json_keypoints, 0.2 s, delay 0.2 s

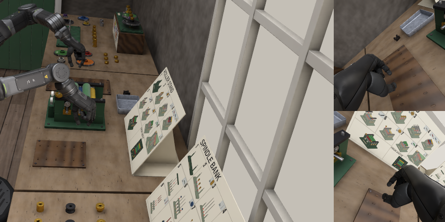R 620 -203 111, 0 0 -100, 98 17 0, 11, tips 15 28 124, 15 65 126, 6 43 74, -10 41 66, -21 39 59. L 441 338 110, 0 0 -100, -97 -25 0, 12, tips 15 -28 124, 15 -66 125, 7 -44 74, -10 -40 66, -21 -39 59. Base. Camera 930 -1608 918, -1 90 -45, 98 9 15
{"right": {"points": [620.3, -203.6, 230.8, 604.6, -205.8, 110.8, 635.3, -200.4, 110.7], "thumb": [15.3, 28.1, 124.4], "index": [15.1, 65.2, 125.6], "middle": [6.4, 43.2, 74.0], "ring": [-9.6, 40.5, 65.8], "little": [-21.4, 38.8, 59.4]}, "left": {"points": [440.4, 338.2, 229.5, 425.2, 334.1, 109.5, 456.0, 342.2, 109.5], "thumb": [15.1, -27.9, 124.3], "index": [15.4, -65.8, 125.0], "middle": [6.6, -43.8, 74.5], "ring": [-9.8, -40.1, 66.0], "little": [-21.5, -38.8, 59.2]}, "base": [0.0, 0.0, 0.000]}

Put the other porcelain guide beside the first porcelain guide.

{"right": {"points": [620.2, -203.6, 230.9, 604.4, -205.6, 110.9, 635.3, -200.2, 110.9], "thumb": [15.2, 28.2, 124.4], "index": [15.0, 64.9, 125.6], "middle": [6.3, 43.3, 74.2], "ring": [-9.7, 40.9, 65.2], "little": [-20.5, 38.9, 58.6]}, "left": {"points": [438.9, 335.7, 230.3, 423.7, 331.6, 110.3, 454.5, 339.7, 110.3], "thumb": [15.1, -27.3, 124.3], "index": [15.4, -66.0, 125.0], "middle": [6.5, -43.9, 74.0], "ring": [-9.8, -40.2, 65.7], "little": [-21.1, -39.1, 58.9]}, "base": [0.0, -0.1, 0.000]}
